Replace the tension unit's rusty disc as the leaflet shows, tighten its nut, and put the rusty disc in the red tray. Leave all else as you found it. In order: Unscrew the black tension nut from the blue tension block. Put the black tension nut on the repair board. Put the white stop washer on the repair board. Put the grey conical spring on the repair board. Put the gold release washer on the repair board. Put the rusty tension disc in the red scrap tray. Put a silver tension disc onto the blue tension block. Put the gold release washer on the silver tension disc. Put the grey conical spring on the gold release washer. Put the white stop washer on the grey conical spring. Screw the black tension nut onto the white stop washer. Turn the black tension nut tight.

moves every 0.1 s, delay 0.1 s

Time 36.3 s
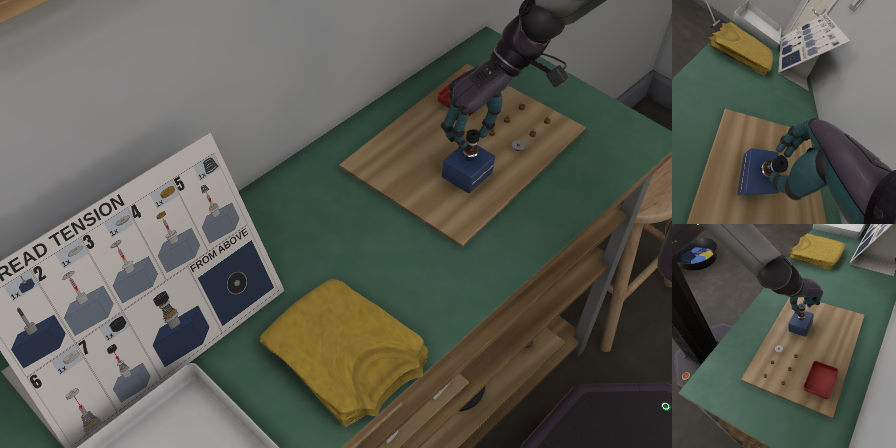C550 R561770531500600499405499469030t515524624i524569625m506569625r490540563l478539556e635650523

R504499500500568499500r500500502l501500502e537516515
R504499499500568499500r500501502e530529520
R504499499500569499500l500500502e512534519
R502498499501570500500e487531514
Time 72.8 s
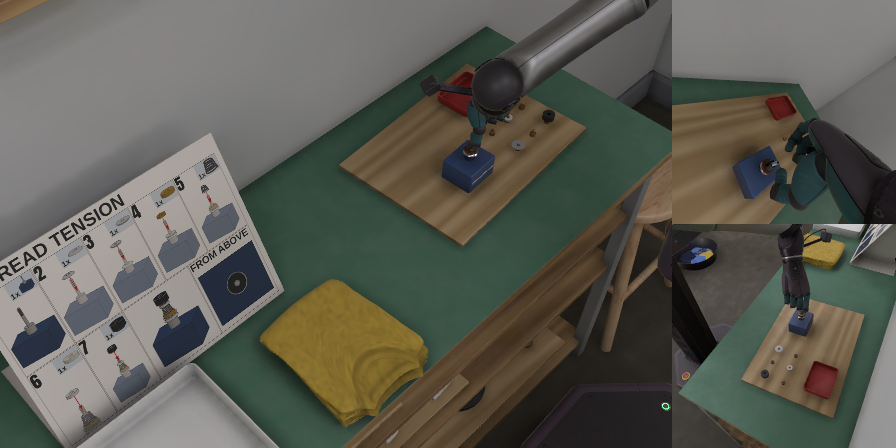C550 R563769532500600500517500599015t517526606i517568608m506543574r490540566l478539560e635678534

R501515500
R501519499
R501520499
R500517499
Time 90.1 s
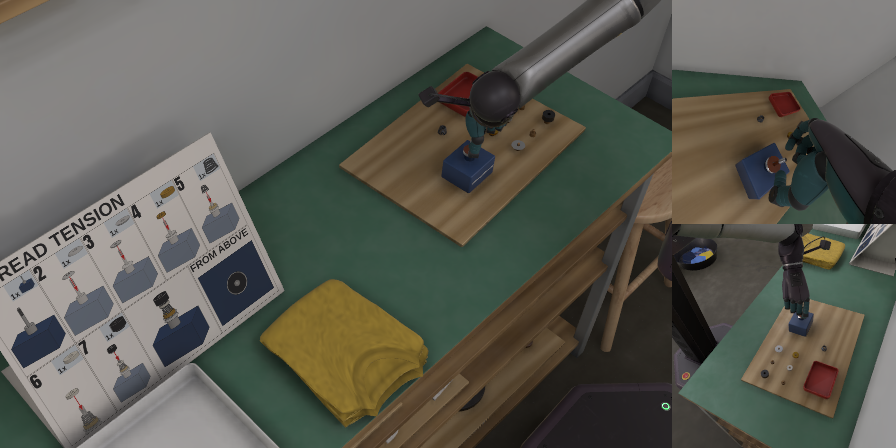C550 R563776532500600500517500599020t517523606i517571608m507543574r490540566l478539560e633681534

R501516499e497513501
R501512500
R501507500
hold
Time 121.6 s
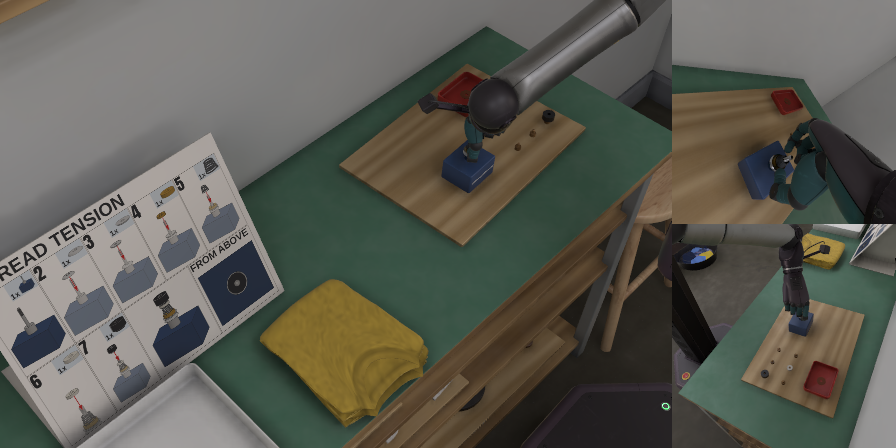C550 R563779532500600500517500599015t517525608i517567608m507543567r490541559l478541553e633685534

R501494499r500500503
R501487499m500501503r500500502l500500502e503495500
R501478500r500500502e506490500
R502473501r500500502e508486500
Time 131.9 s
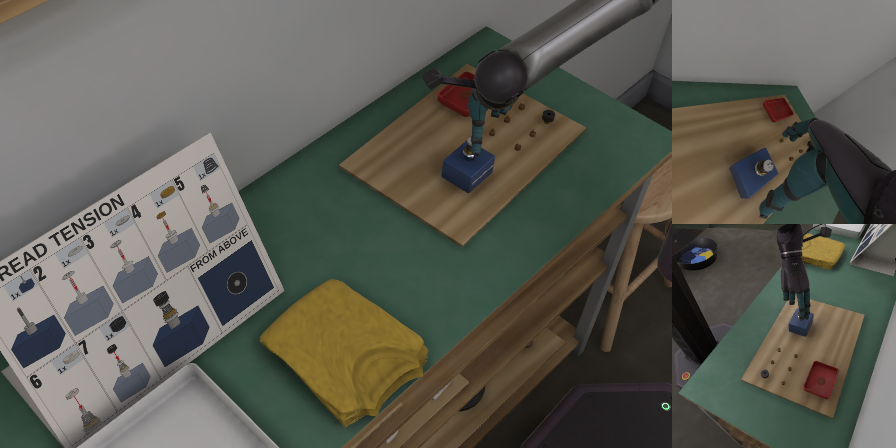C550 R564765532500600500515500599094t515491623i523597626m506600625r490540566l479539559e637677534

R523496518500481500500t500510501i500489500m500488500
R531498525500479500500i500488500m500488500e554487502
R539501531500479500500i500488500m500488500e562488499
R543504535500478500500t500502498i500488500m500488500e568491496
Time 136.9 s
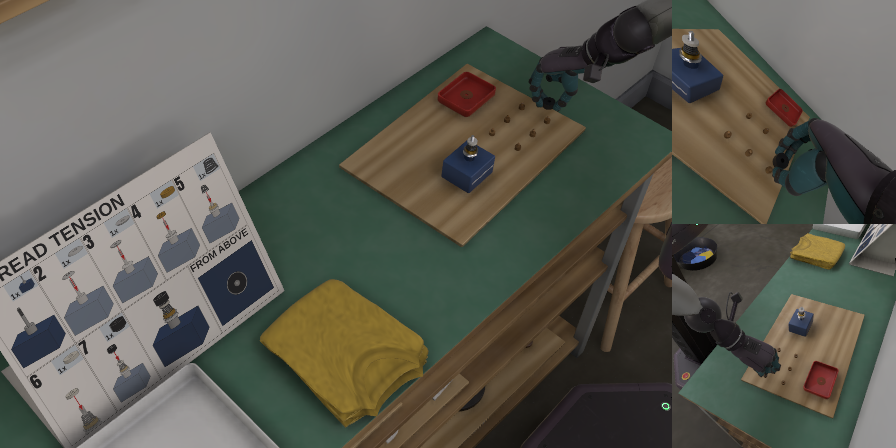C550 R603781566500600500416500554015t515532624i524563625m506562625r490541558l479541552e679663527

R466468470500479500500e450457486
R461473465500478500500r500502499
R458478463500478500500
R456483461499478500500
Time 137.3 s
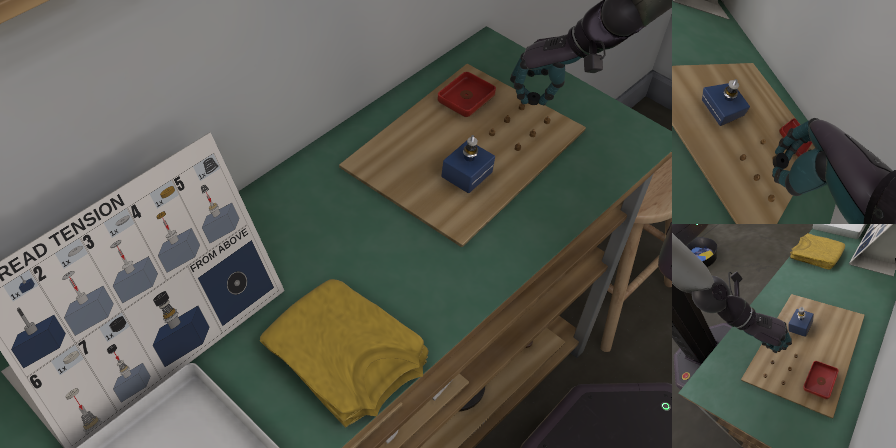C550 R592771556500600501405500532015t515532624i524563625m506562625r490543556l478542551e663648523

R455486461499479500500
R455489461500479500500
R456492461500478500500
R458495462500478500500
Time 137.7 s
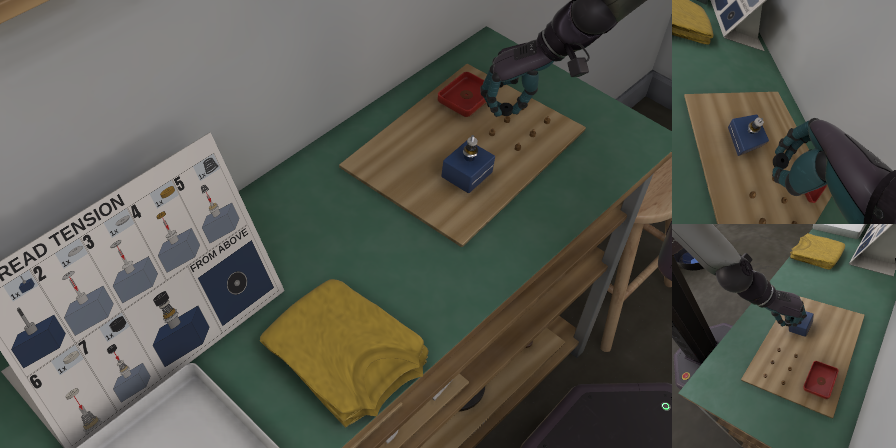C550 R577766544500600500400500508015t515532624i524563625m506562625r490543556l478542551e649642520

R462498466500478500500e462501493
R470501473500479500500e467504495
R479503481500481500500e474506498
R489502489499487500500e484505500
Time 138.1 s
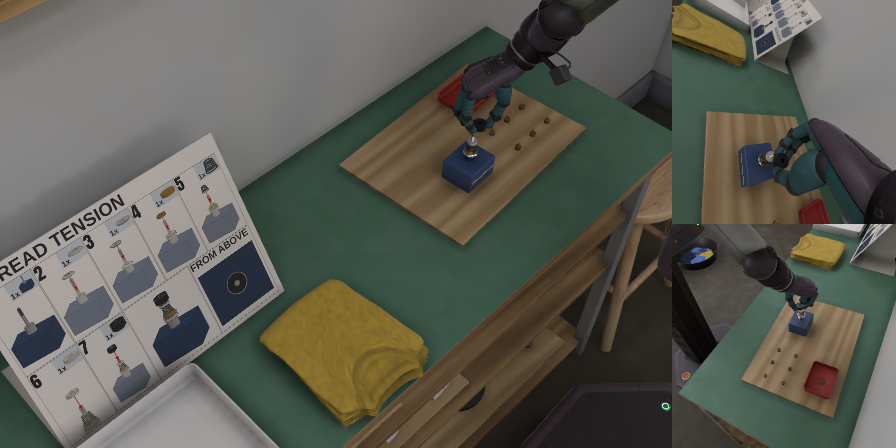C550 R564766533501600500401501483015t515532624i524563625m506562625r490543556l478542551e637642518

Re492503501
hold
R500499499500499501500
hold
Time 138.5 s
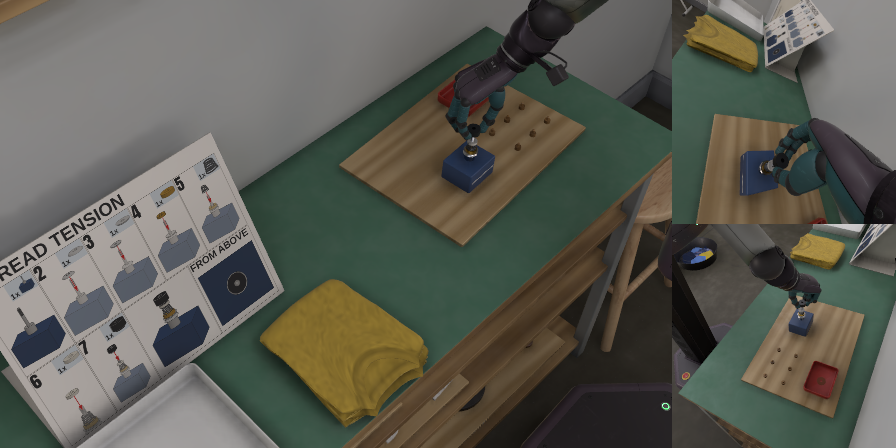C550 R562766531501600500403501474015t515532624i524563625m506562625r490543556l478542551e633643518

hold
R502501500
R502503500
R502505500
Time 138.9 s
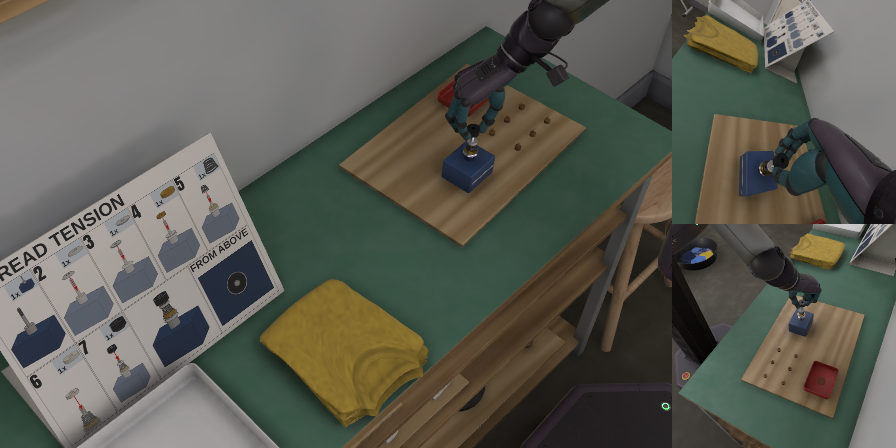C550 R562767532500600500403500474015t515532624i524563625m506562625r490543556l478542551e634643518

R502507500
R501508500
R501507500t503519493m499491496
hold
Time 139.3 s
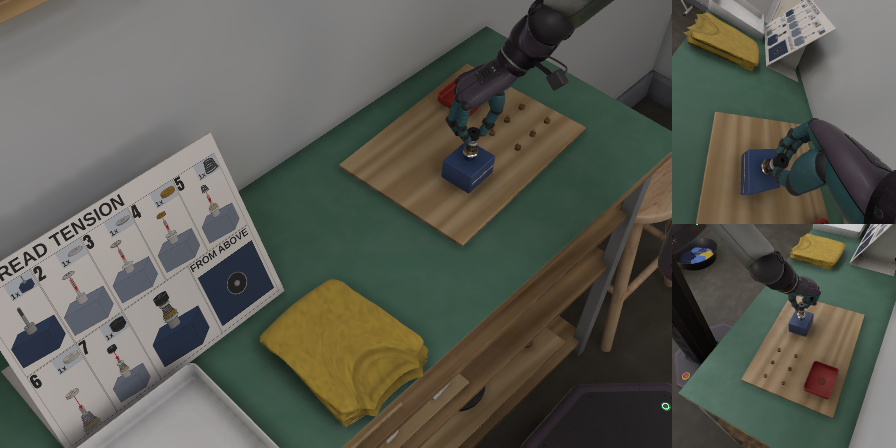C550 R563769532500600500403500474015t515532624i524563625m506562625r490543556l478542551e634645520

R501502499
hold
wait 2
R500500499500507500500
R499500498500515500500
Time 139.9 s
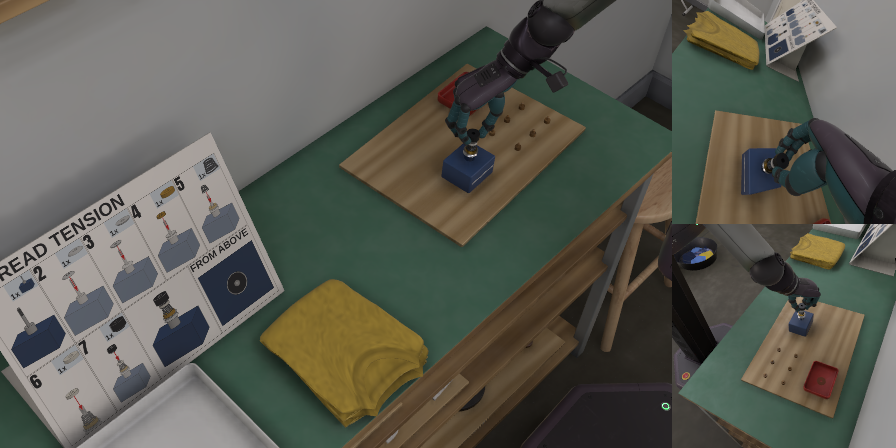C550 R563770532500600500403500474015t515532624i524563625m505561624r490543556l478542551e634646521

R498500498501526500500
R499500498500535500500
R500501498500544499500m500493497e542523521
R501500499500551499500e540532523
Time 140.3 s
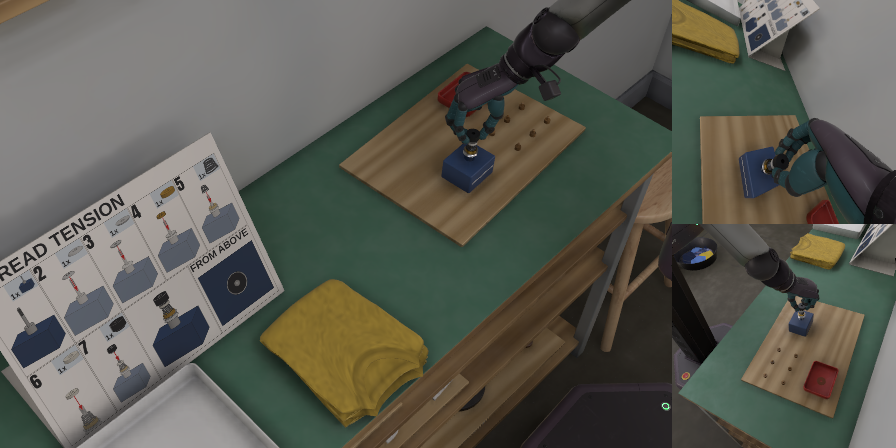C550 R562770532500600500400500498015t515531624i524561625m505560624r490543556l478542551e639646522

R500500499500558500500e526536522
R500499500501564501500
R500499500501568501500e480531512
R500499500501570501500
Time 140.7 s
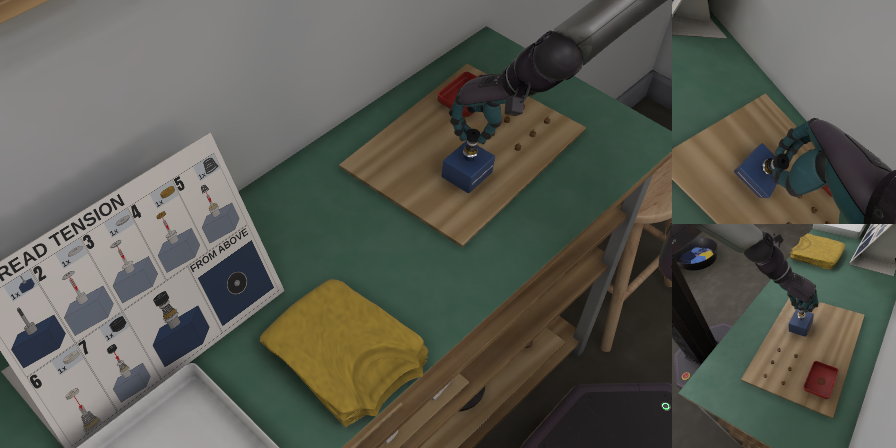C550 R562770532501600499418501557015t515531624i524561625m505561624r490543556l478542551e648656528

R500500499501570500500e451525502
R500499500501570500500
R500499500501571499500
R500499500501571499500e451529494
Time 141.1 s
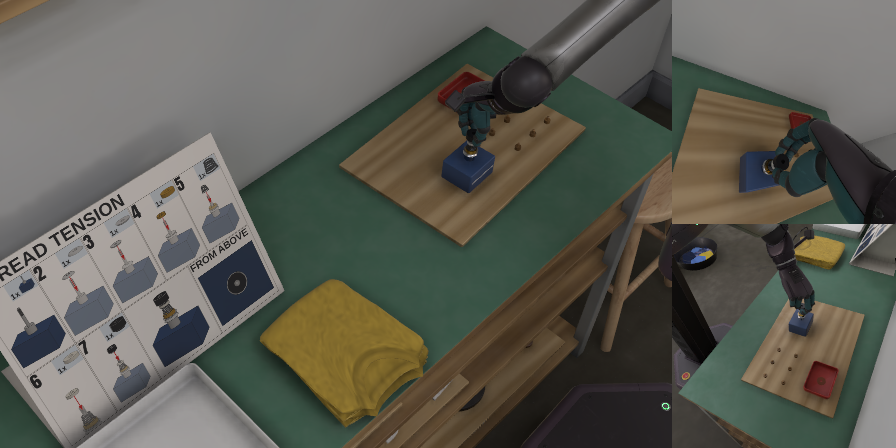C550 R562770532499600499483501599015t514531624i523561625m505561624r490543556l478542551e635664530

R500500499501571499500
R500500499500570499500
R501499499500570499500
R500499500500570499500e479535498
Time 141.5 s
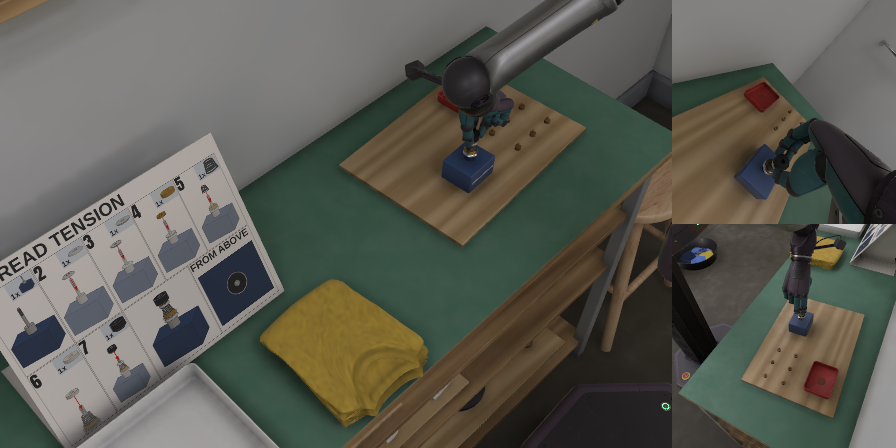C550 R562770532499600500560501580015t514531624i523561625m505561624r490543556l478542551e621673528

R501499500500571499500
R501500500500571499500e495538503
R501500500500570500500
R501500500500570500500
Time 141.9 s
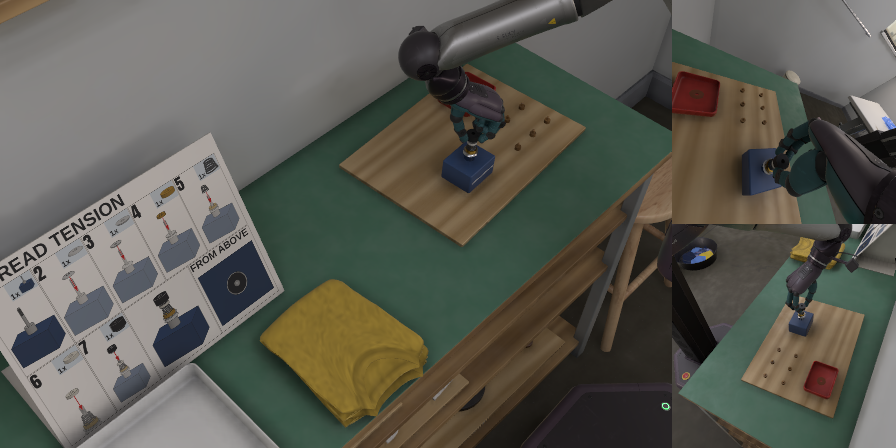C550 R562770531500600500599500513015t514532624i524562625m505561624r490543556l478542551e616684528

R501499500500570500500
R501499500499570500500
R501500500499570500500
R502500500499570501500
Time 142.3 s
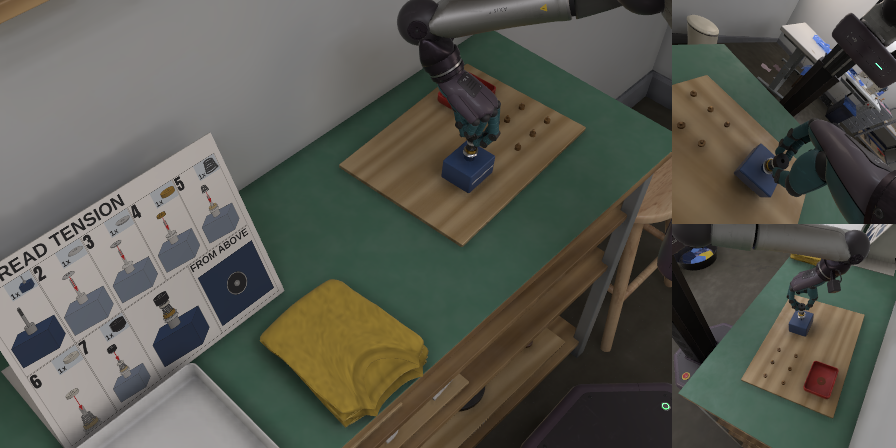C550 R562770532500600501578501438015t515532624i524562625m505561624r490543556l478542551e620691531

R502499499499570501500
R501499499499570501500
R501499499499570500500
R501499499499570500500
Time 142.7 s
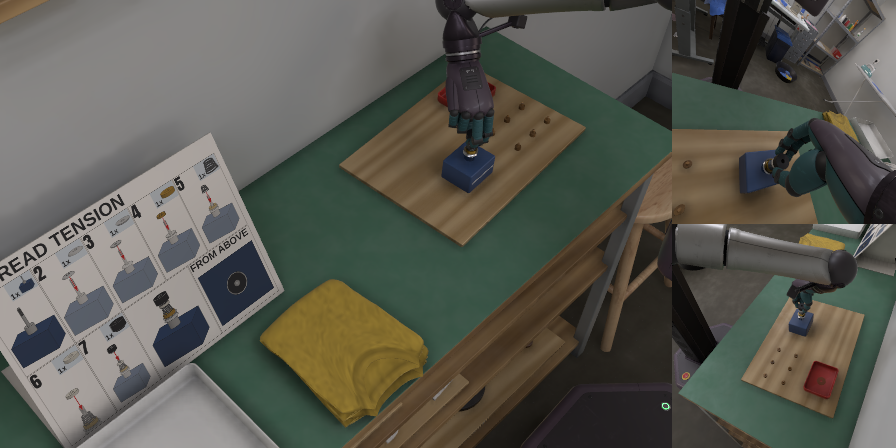C550 R562770532500600501510501400015t515532624i524562625m505561624r490543556l478542551e637693536

R501499499500570501500
R501499499500570501500
R501499499500564502500
R501499498500554502500
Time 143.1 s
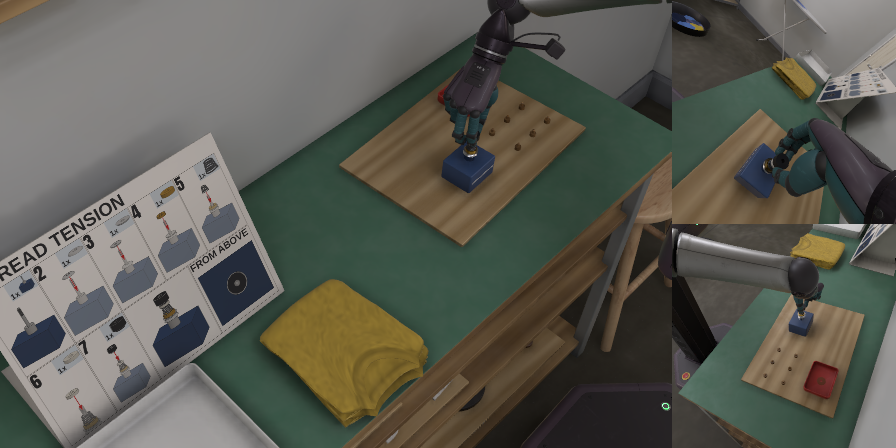C550 R562770532502600501435501424015t515532624i524562625m505561624r490543556l478542551e657688537

R501499498500538502500e512469494
hold
R500499499500509501500
hold
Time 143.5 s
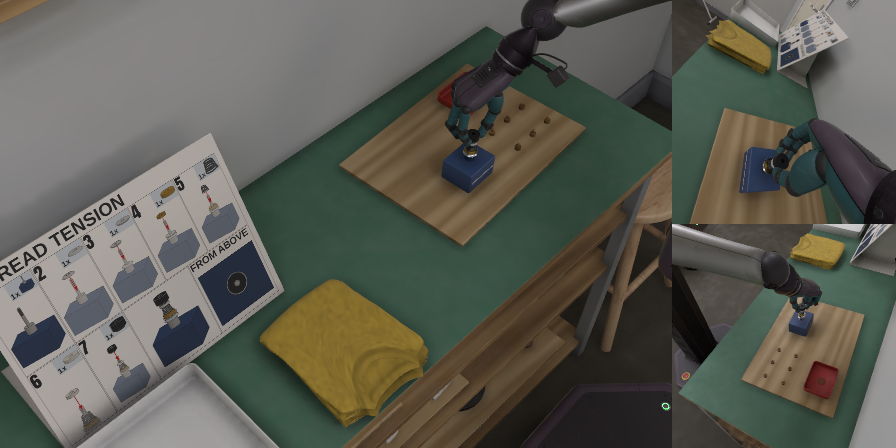C550 R562770532500600500407500464015t515531624i524562625m505561624r490543556l478542551e664677535

Ri498490497m500493498
hold
Rt502514496i499493498m500495499
Rt501504499i500498499m500499499
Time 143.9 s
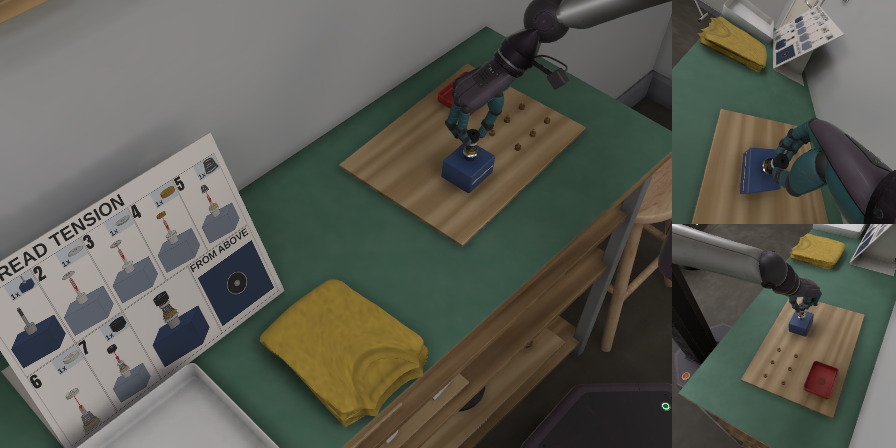C550 R562770532500600500406500467015t515532624i523562625m505561625r490543556l478542551e665677535

R500500499500498500500t500499500i500501500m500501499
R500500499500496500500t500497500i500503500m500504500
R500499499500492500500t500495500i500505500m500506500
R501499499500483500500t500495500i500506500m500506500r500499502l500498504
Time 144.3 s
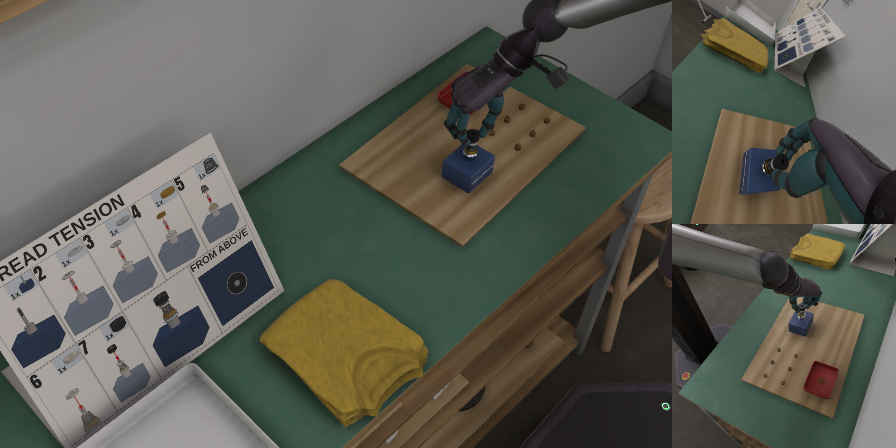C550 R562770532500600500407500464021t515528624i524564625m505564625r490543556l478542551e665678535

R501499499500472500500i500504500m501504500r500498506l500499503
R501500499500456500500r500499504l501498504
R500500499500444500500m501501501r500499506l501499504
R500500499500435500500r500499505l501499504
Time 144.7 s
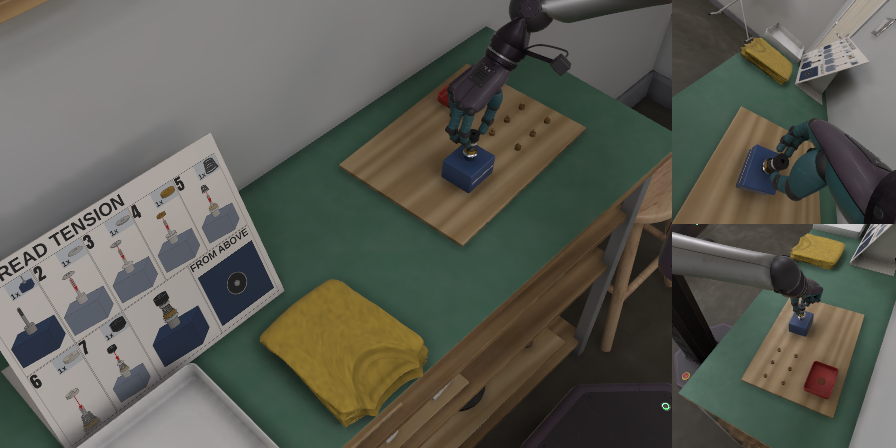C550 R562770532500600500425500434030t515524624i524569625m506569625r490542561l478539555e663686536

R500499498500432500500r500498503l500500503
R500499498500430500500r500500502
R500499498500430499500r500500501l500500501
R500498499500430499500
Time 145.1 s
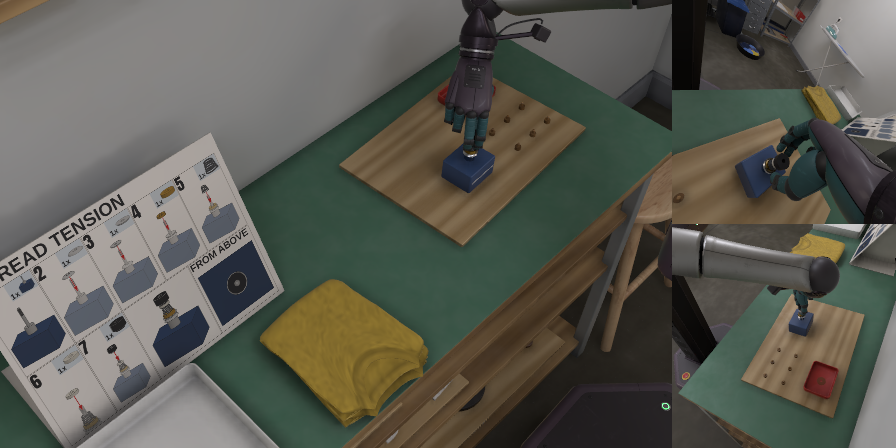C550 R562770532499600501493501400031t515524624i524569625m507569625r490540565l478539559e645694537

R500498499500430499500
R500498499500431499500
R500498499501431498500e451480481
R500498499501430499500e456467480
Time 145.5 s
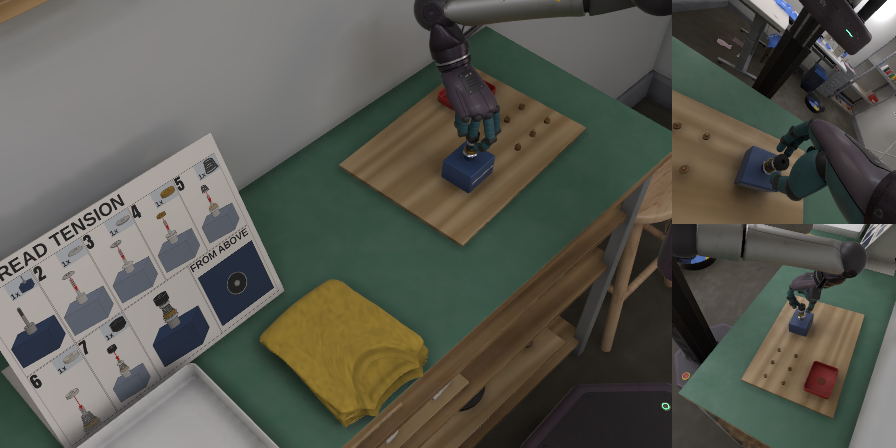C550 R562770532498600500566501425031t515524624i524569625m507569625r490540566l478539560e626693533

R500498499501430499500
R501498500501430499500
R501499500501430499500
R501499500501430499500
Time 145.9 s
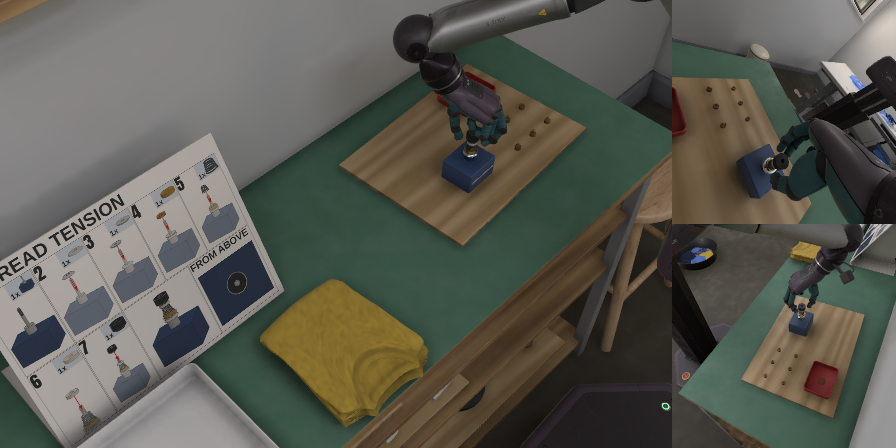C550 R562770531499600500600501495031t515524624i524569625m507569625r490540566l478539560e615683528

R501499500501431499500
R501499500500431499500
R501499500500431500500
R501499499500431500500
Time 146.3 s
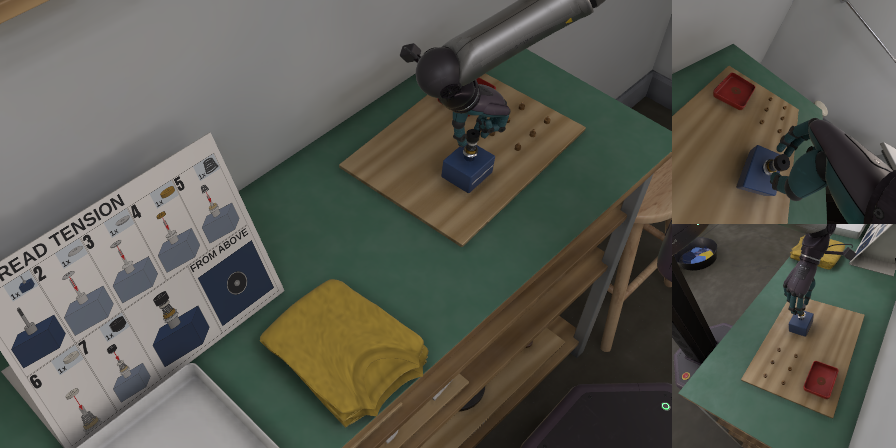C550 R562770532500600500573500568031t515524624i524569625m507569625r490540566l478539560e616673526

R502499498500431500500e535472505
R502499498500431500500
R502499498500431500500
R501499498500431501500e551479505
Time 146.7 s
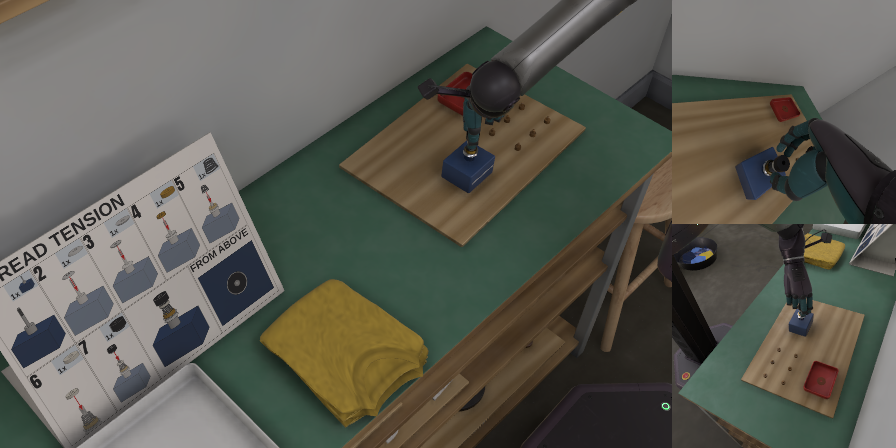C550 R562770532501600499502500600031t515524624i524569625m507569625r490540566l478539560e626663527

R501499498500431501500
R502499499500431501500e549484501
R502498499500430501500
R502499500500430501500
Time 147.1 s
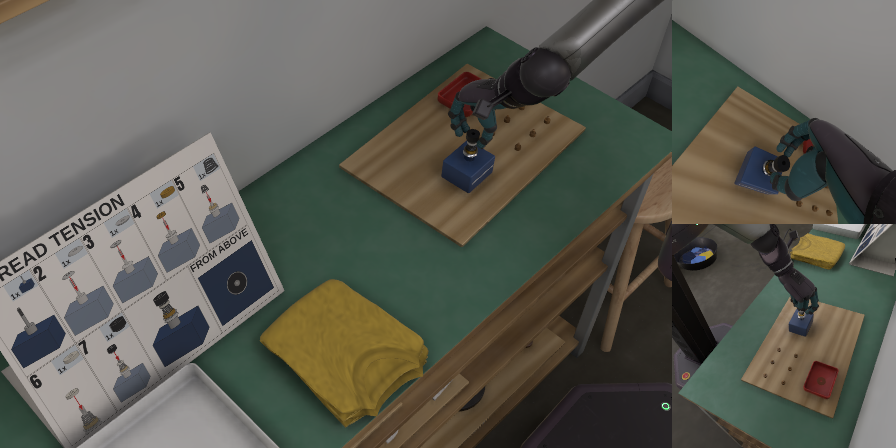C550 R562770531501600500430501572031t515524624i524569625m507569625r490540566l478539560e642656528

R501498500500431501500
R501498500499431502500
R501497501499431501500
R502498501499431500500
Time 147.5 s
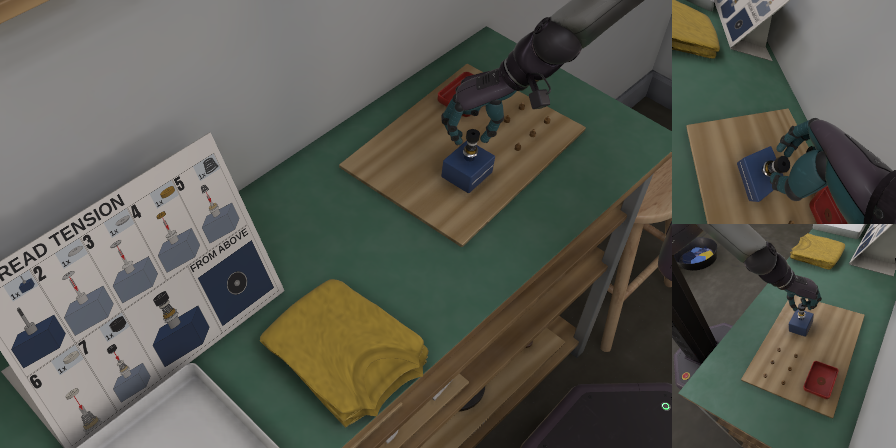C550 R562770531500600501400500499031t515524624i524569625m507569625r490540566l478539560e642648524

R503498501499433499500e467516501
R503499501499442499500
R502499502499454499500
R501499501499472500500
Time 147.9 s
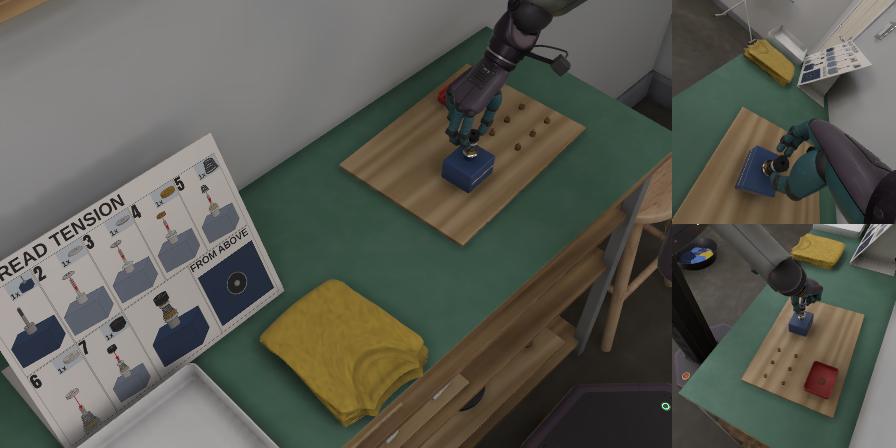C550 R562770531500600501426500432031t515524624i524569625m507569625r490540566l478539560e632651523

hold
hold
R500499500500499500500
hold
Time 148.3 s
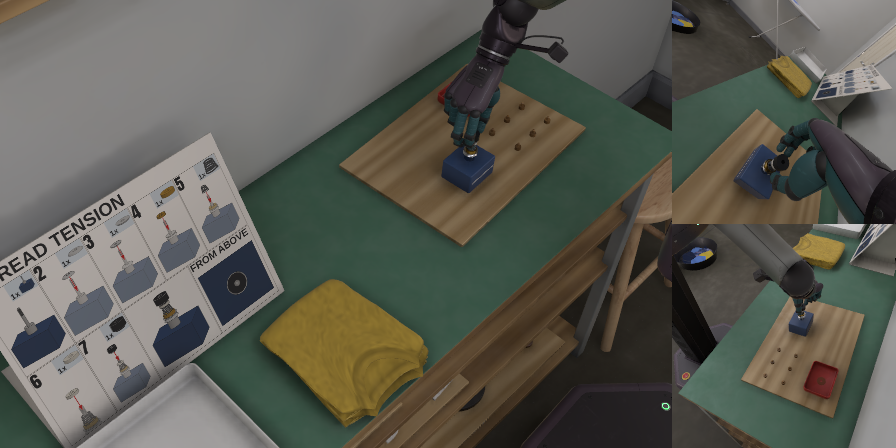C550 R562770531500600500439500420031t515524624i524569625m507569625r490540566l478539560e629655524

Rm500499500
Rt500504500i500496500m500495500
Rm500495500
Rt500504500i500496500m500495500
R501499500500501500500t500503500i500496500m500495500
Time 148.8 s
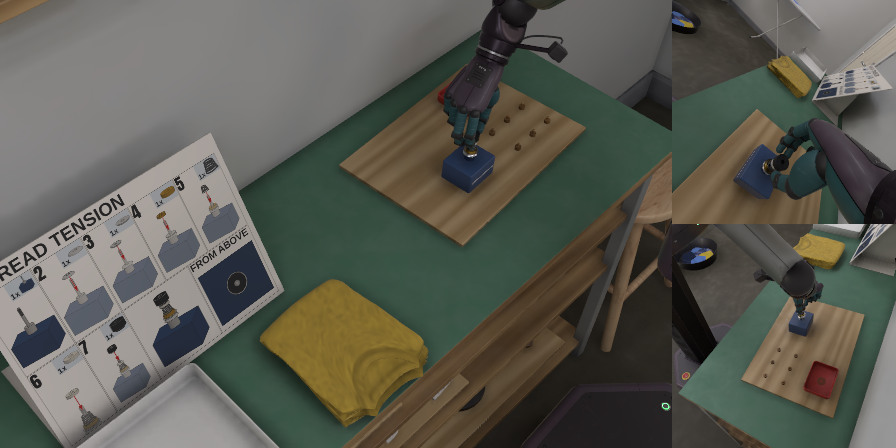C550 R562770532500600500439500420024t515527624i524566625m507565625r490540566l478539560e628655524

Rt500503500i500496500m500495500
R501499499500502500500t500504500i500496500m500499499
R501499499500503500500t500499500i500496500m500500499
R501499499500505500500t500503499i499499499m499496498
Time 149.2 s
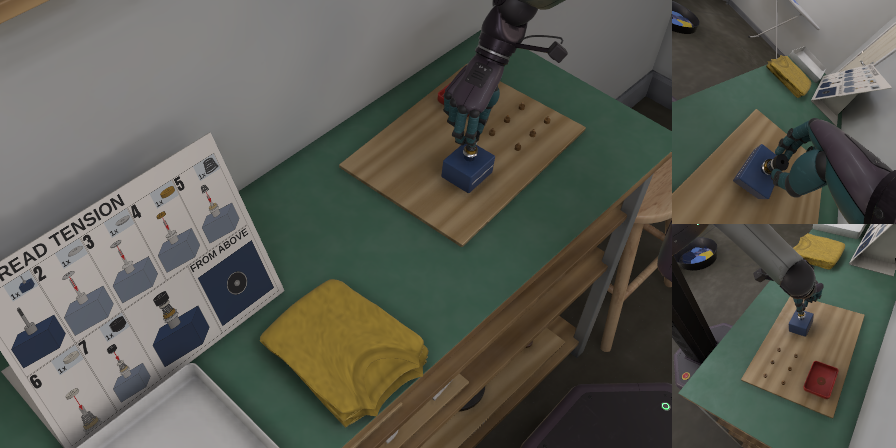C550 R562770532500600500439500421019t515529624i524562625m507562626r490540566l478539560e628655524

R501499500500511500500t501510498i499497499m499493498r500500498l500500498
R501499500501521500500t502513497i499496499m500492498r500500497l501500497
R500499500500535500500i499496499m500494498r500500497
R500499499500550500500t501512497i499495499m500493498r500500497l501501497e521480495
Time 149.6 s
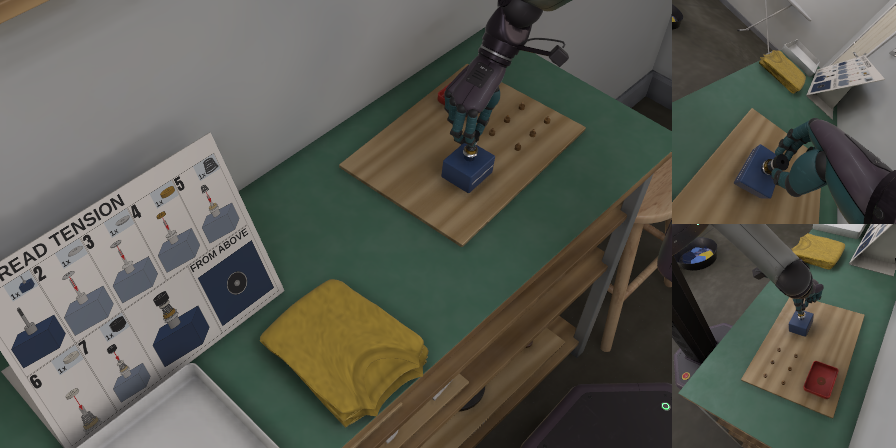C550 R562770532500600500430500429016t515530624i524562625m506561625r490540564l479539558e630653524

R500499499500561501500r500500497
R500499499501567501500i499495498r500500497l500501498
R501500500500568500500t500515495r500500497l500500498
R502500499500567499500t500518494i499495498l500500498
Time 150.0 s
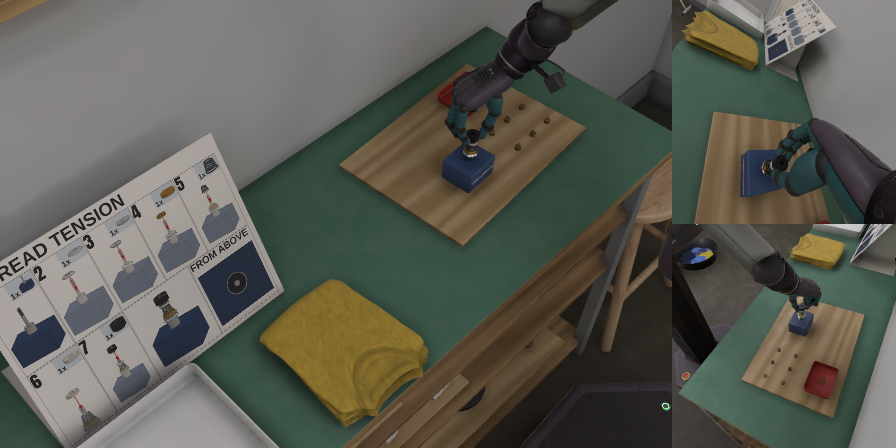C550 R562770532499600500401499484016t516528625i523560625m506559625r490540560l479540555e639648523

R502500499500567499500t501519494m499494497r500501498l500501498
R502499499500568500500m499493497r500501498l500501498e506534518
R501499499501569500500
R501499499501569500500i499494498m500492497r499501499l500501499e463527506
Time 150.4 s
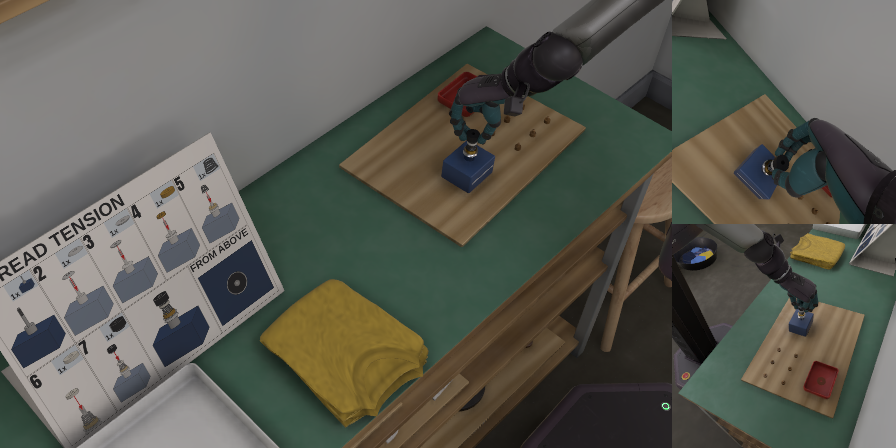C550 R562770532501600499418501558016t514530624i523560625m506560625r490541557l478541552e647655528

R501499499501569500500
R501499499501570500500e449524498
R500499499501570499500r500502499
R500499499501570499500
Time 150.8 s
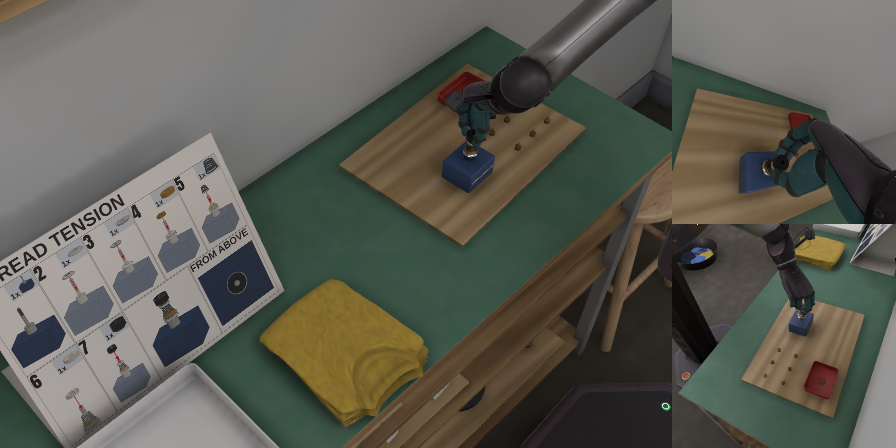C550 R562770532499600499484501599016t515530624i523560625m506560625r490542556l478542551e634663529

R500499499500569499500e458530494
R500499499500569499500
R500499499500570500500
R500499499500570500500
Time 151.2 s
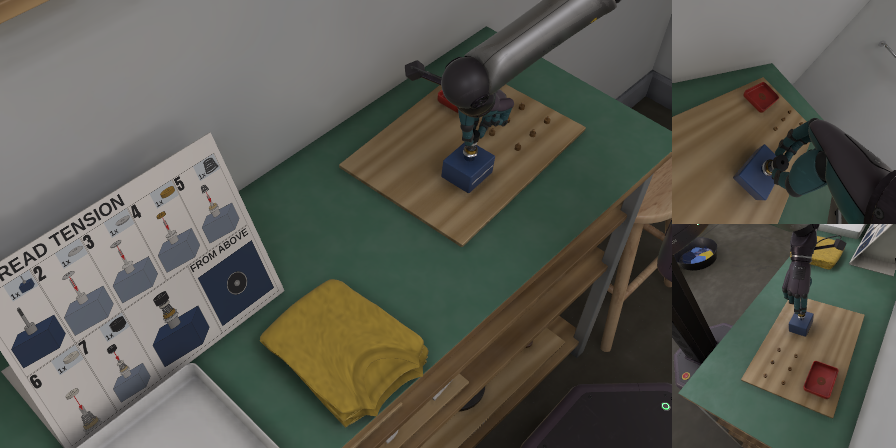C550 R562770532500600500560500580016t515530624i523560625m506560626r490543556l478542551e620671528

R500499499500570500500e481523496
R500499499500569500500
R500499499500569500500
R500499499499569500500
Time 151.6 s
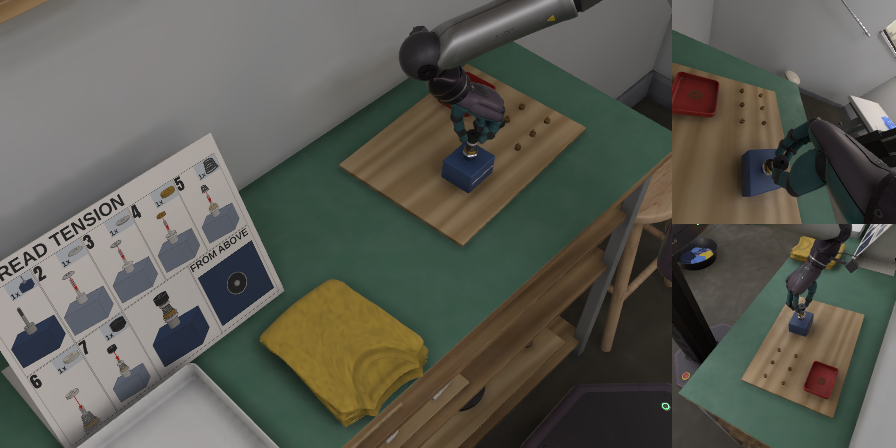C550 R562770532500600500599500513016t515530624i523561625m506560626r490543556l478542551e614679527

R500499500499569500500
R500499500499569500500
R501499500500569500500
R501499500500569500500t500516495e545511518
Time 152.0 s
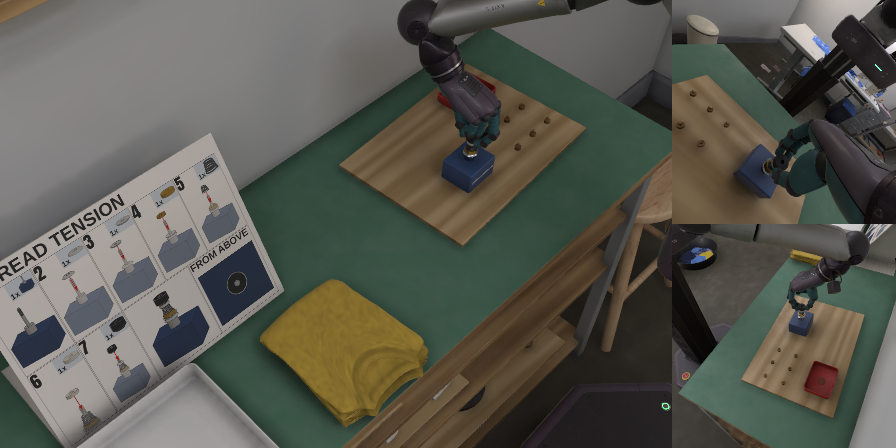C550 R562770531500600500579500438015t515530624i523561625m506560626r490543556l478542551e618686529

R501499500500570500500t499514496i499494498m500493497
R501499500500570501500t500516495i499493498m500492497
R501499500500570501500
R501499500500569501500m500491496
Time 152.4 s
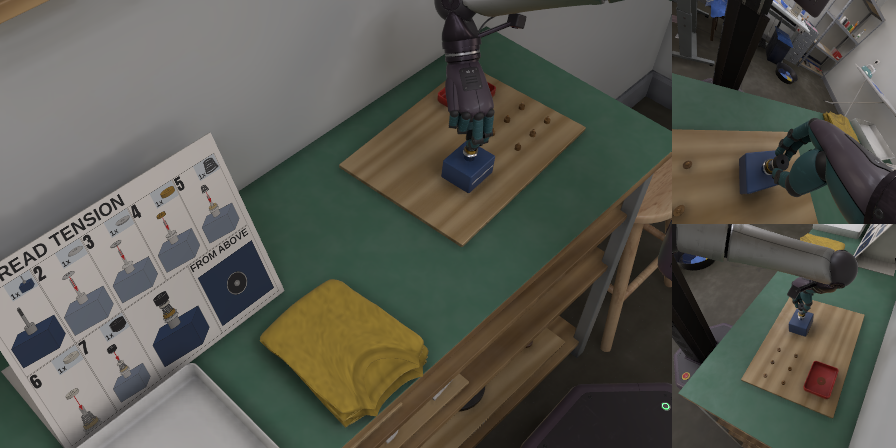C550 R562770532501600501511500401016t514530624i523561625m506561626r490543556l478542551e634688535

R501499500500569501500e563484503
R501499500500569501500
R501498499500564501500
R501498499500555501500
